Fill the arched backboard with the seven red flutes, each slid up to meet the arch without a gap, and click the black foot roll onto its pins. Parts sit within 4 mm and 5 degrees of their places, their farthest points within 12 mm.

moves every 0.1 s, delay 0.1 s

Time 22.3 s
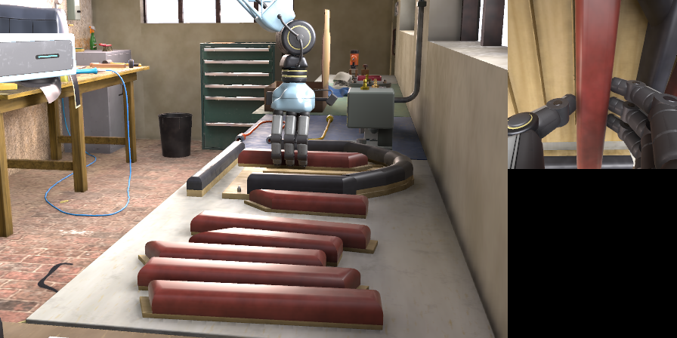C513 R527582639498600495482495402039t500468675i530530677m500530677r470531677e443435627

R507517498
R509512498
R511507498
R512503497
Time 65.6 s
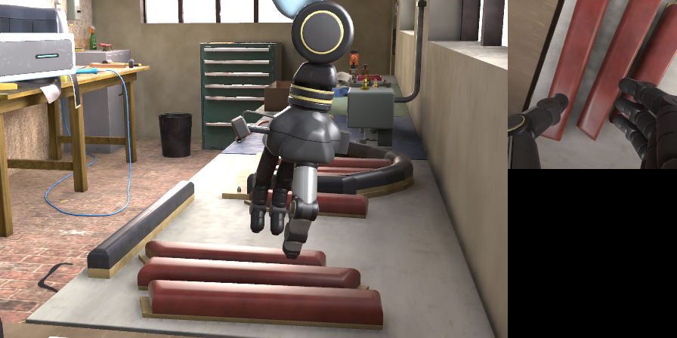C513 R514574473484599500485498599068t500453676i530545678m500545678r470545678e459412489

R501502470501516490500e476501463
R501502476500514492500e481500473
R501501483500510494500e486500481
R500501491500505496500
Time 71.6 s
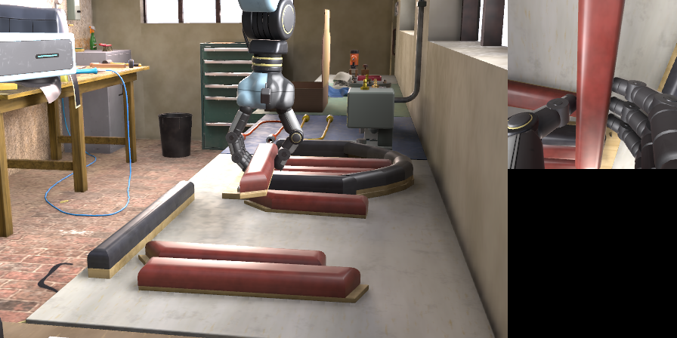C513 R508569580496600499400496504040t500468674i530532678m500531677r470531677e470414513

R497499549500481500500
R496500549500481500500
R497500549500480500500
R496499550500480500500
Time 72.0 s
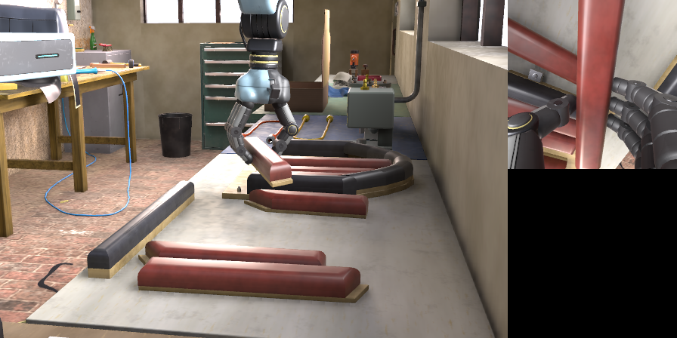C513 R507569601496600498403496476040t500468674i530532678m500531677r470531677e475419524

R497499549500480500500
R496499549500480500500
R497500549500481499500
R497499549500481499500
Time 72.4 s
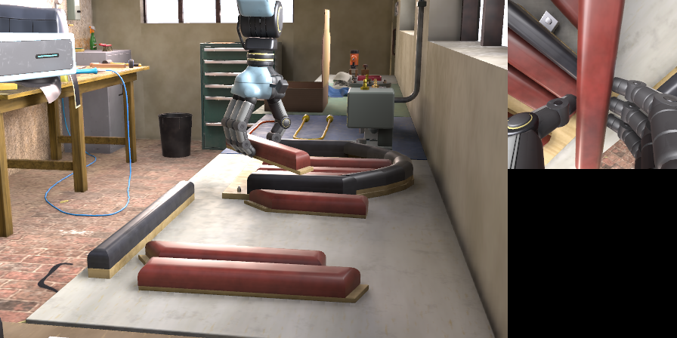C513 R506569621496600496414495450040t500468674i530532678m500531677r470531677e480426536

R497499549500481499500
R496500549500480500500
R496500550500480500500
R496501551500480499500
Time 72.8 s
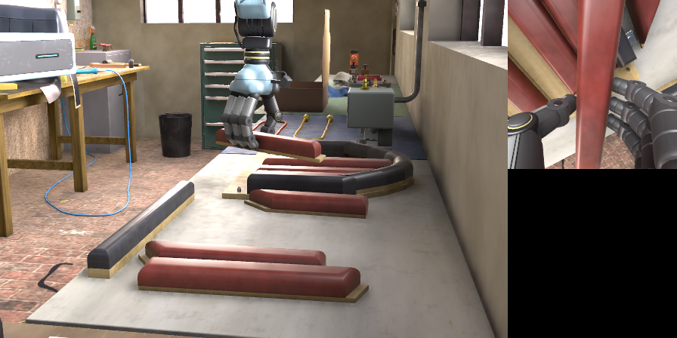C513 R504570641498600496431495428040t500468674i530532678m500531677r470531677e483433550

R497501552500481499500
R496502552500481499500
R497504553500480499500
R496505554500480499500
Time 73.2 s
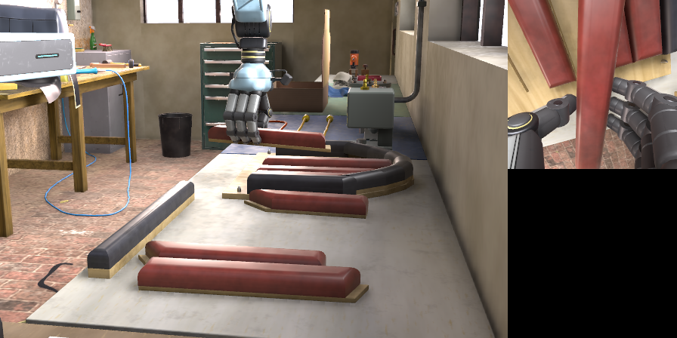C513 R503571663499600495454495412040t500468674i530532678m500531677r470531677e483442566

R496506553500482499500
R496507550500484499500
R497507539501488499500
R498506527501492499500
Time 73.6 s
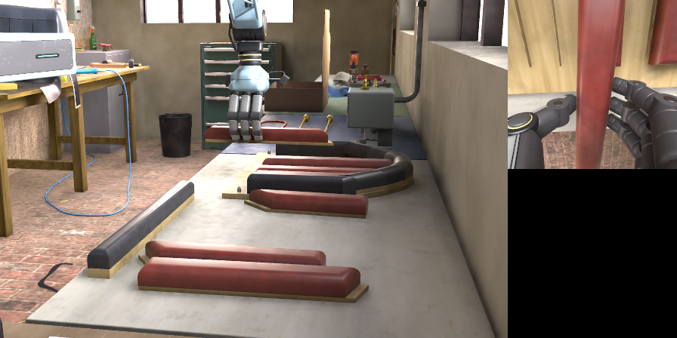C513 R502573684500600494477494403040t500468674i530532678m500531677r470531677e481453584

R500503512
R500500504
hold
hold
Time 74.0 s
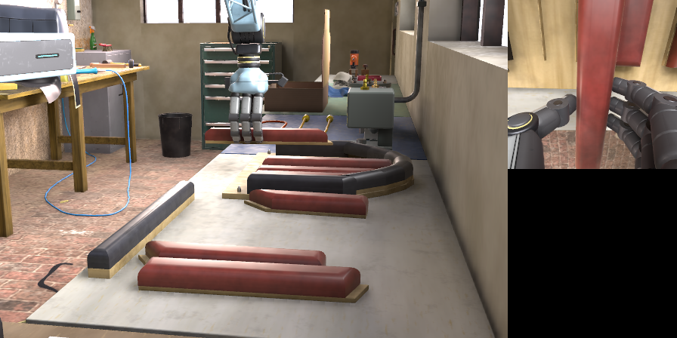C513 R501575689501600494482495402040t500468674i530532678m500531677r470531677e479457590

hold
R500499499500499500500
R500504500500499501500
R501511500501498502500
